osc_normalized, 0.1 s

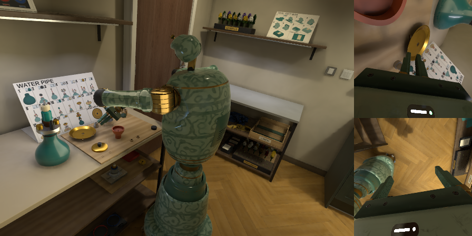R 192 -569 174, 0 0 -100, 0 -100 0, 110. L 546 203 80, 33 70 -63, 25 58 78, 14. Base. Camera -384 918 716, 44 -78 -44, -83 -54 13

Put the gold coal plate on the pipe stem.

[0.000, 0.000, 0.000, 0.000, 0.000, 0.000, -1.00, 0.003, 0.011, -0.040, 0.006, 0.002, -0.003, 0.75, 0.000, 0.000, 0.000]
